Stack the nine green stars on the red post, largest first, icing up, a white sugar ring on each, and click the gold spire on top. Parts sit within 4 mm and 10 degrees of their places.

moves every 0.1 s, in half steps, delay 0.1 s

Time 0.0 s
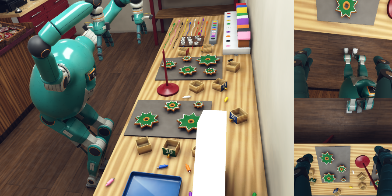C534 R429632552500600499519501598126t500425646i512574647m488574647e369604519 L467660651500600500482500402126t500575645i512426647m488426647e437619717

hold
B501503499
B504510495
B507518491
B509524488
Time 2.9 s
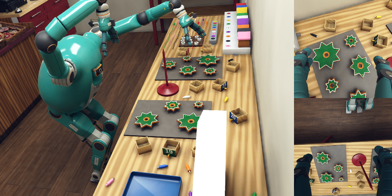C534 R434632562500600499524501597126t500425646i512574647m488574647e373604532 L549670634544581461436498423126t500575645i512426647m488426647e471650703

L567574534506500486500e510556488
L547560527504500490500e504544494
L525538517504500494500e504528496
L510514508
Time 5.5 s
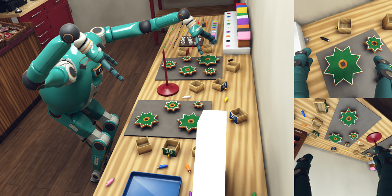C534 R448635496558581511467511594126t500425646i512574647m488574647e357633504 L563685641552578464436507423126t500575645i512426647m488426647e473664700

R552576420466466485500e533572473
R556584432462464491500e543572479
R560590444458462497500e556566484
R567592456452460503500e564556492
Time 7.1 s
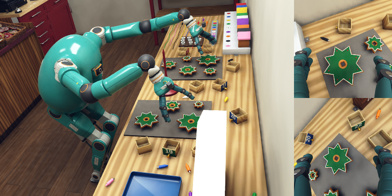C534 R507678488548583470424522439126t500425646i512574647m488574647e411662510 L563685641552578464436507423126t500575645i512426647m488426647e473664700

R539478535466474509500
R531476529472478507500
R525480523476482507500
R516486515482488505500
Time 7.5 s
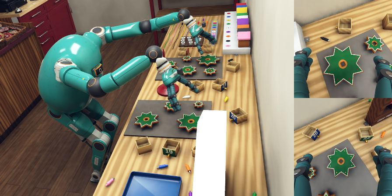C534 R515673495549577459437499423126t500425646i512574647m488574647e419660516 L563685641552578464436507423126t500575645i512426647m488426647e473664700

R510492512490494502500
R504494504496498502500
hold
R500500500
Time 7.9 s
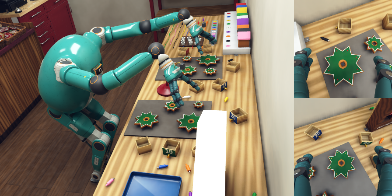C534 R517671497548576456440492420126t500425646i512574647m488574647e421658519 L563685641552578464436507423126t500575645i512426647m488426647e473664700

hold
Rt500501500i500499500m500499500 Lt500499500i500501500m500501500
R500506500t500509500i500491500m500491500 L500502500t500495500i500505500m500505500
R500514500t500504501i500498501m500498501 L500508502
R500526500t500510503i500493502m500493502 L500516502i500502500m500502500
R500540502t500502499i500497499m500497499 L500522502t500495502i500504501m500504501
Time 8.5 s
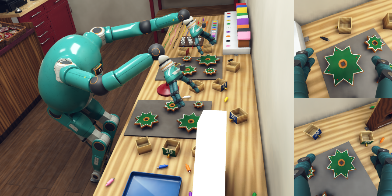C534 R517674497548576456440492420122t500431646i512569647m488569647e421659518 L563686641552578464436507423123t500570646i512431647m488431647e473664700

R502554502500500498500i500498499m500498499 L502528502t500499500i500501500m500501500
R502562502t500499498i500499498m500499498 L502532502500498502500t500493502i500506502m500506502
R500562502t500501500i500499500m500499500 L500532500t500486502i500511502m500511502
R500556502t500511503i500491502m500491502 L500530502t500499500i500501500m500501500
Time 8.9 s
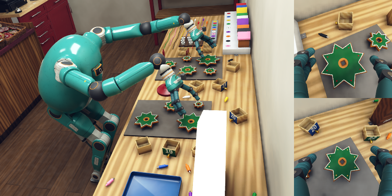C534 R518686498549575456440493420114t500434646i512565647m488565647e419665516 L563693641551578465437507423114t500565647i512434648m488434648e473667701

R500544502t500503501i500497501m500497501 L500530502t500506498i500496498m500496498
R502528502t500509501i500493501m500493501 L500530502i500493498m500493498
R502514500t500499499i500501499m500501499 L500532502498500500500
Rt500506500i500496500m500496500 L500530502
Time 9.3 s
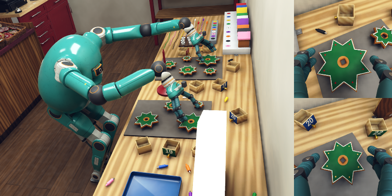C534 R518694498549575456440493420100t500442647i512559648m488559648e417669515 L563699642551578465437507423117t500568646i512433647m488433647e473671702

Rt500493498i500505498m500505498 L500524502
Ri500505499m500505499 L500522500
L500518500
L500512500
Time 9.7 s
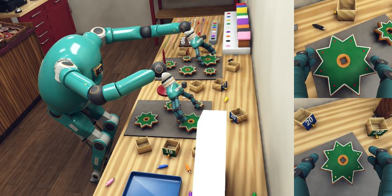C534 R518694498549575456440493420109t500437646i512562647m488562647e417669515 L563705642551578464437506423119t500569646i512432647m488432647e472674703

L500506500
L500504500
hold
hold
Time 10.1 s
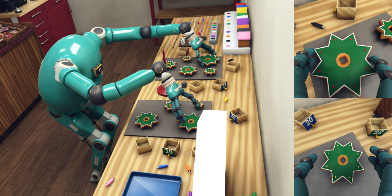C534 R518694498549575456440493420111t500435645i512564647m488564647e417669515 L563706642551578464437506423119t500569646i512432647m488432647e472675704

Lt500499500i500501500m500501500
Lt500490500i500509500m500509500
Lt500488500i500511500m500512500
Lt500497500i500501500m500501500
Lt500494501i500503501m500503501
Lt500486502i500510502m500509502
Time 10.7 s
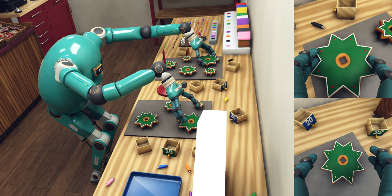C534 R518694498549575456440493420111t500435645i512564647m488564647e417669515 L563706642551578464437506423104t500561646i512440647m488440647e472675704

Lt500481502i500514502m500514502
L500498500m500514502
L500496502t500481500i500511500m500519501
L502490502t500481500i500507500m500521501
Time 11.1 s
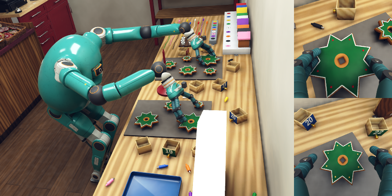C534 R518694498549575456440493420111t500435645i512564647m488564647e417669515 L563706642551578464437506423096t500556647i512447648m488439647e472675704

L500482500t500481499m500524501
L500478498t500481499i500503500m500527501
L500476500t500482499i500502500m500523501
L500480500t500485500i500501500m500519501
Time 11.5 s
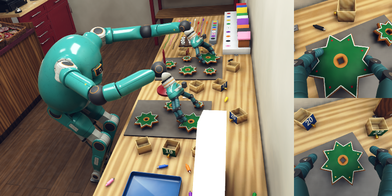C534 R518694498549575456440493420111t500435645i512564647m488564647e417669515 L563703642551578464437506423093t500554646i512451648m488438647e472673703

L500486500t500488500i500498499m500517501
L500494500t500492500i500496499m500515501
Lt500494500i500494499m500513501
Lt500497501i500493500m500511502
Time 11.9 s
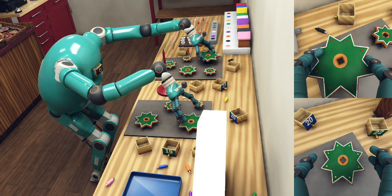C534 R518694498549575456440493420111t500435645i512564647m488564647e417669515 L563700642551578464437506423094t500554646i512450647m488437646e473672703

Lt500498501i500494500m500509502
Lt500499500
L498494498t500494500i500502500m500513502
L492484494t500487501i500507501m500516502
